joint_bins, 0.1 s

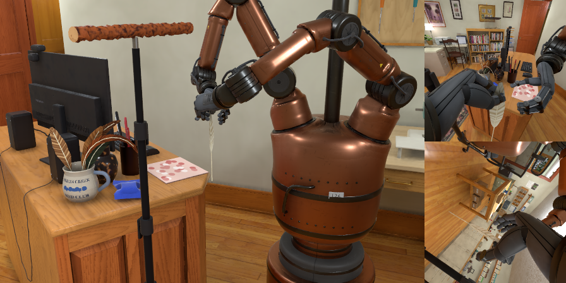R joints 79 2 9 144 -115 -66 -55, 282 -327 288, 88 -7 -47, 8 100 -1, 66, tips 12 0 104, 18 79 105, 3 78 105, -11 79 102. L joints -42 63 -8 70 -121 -66 129, 342 -303 327, -74 -21 -63, -23 97 -5, 0, tips 13 -31 105, 18 -42 105, 4 -42 105, -11 -41 102. Torso joints 173. Camera 1413 154 598, -88 -37 -30, -38 92 -1

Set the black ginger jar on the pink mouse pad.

134 133 121 125 132 123 125 210 128 128 128 128 128 128 128 128 128 128 128 128 128 128 128 128 128 128 128 0 128 128 128 128 128 128 128 128 128 128 128 128 128
